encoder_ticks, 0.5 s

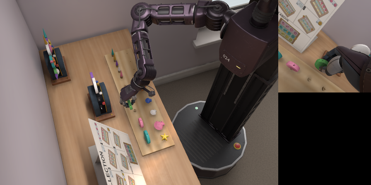R joints 75 56 -99 113 39 -71 92, 489 -215 125, -6 5 -100, 93 -35 -8, 7, tips 13 30 104, 20 50 105, 6 50 105, -8 34 48, -18 34 44. Torso joints 695. Base. Camera 863 303 1215, -34 -42 -84, -77 64 0
2905,2683,917,3337,2492,1242,3100,7,13,30,104,20,50,105,6,50,105,-8,34,48,-18,34,44,695,0,0,2048

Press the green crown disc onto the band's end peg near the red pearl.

3024,2482,769,3140,2575,1133,3012,0,13,41,101,19,45,103,5,45,102,-8,34,49,-18,34,44,697,0,0,2048
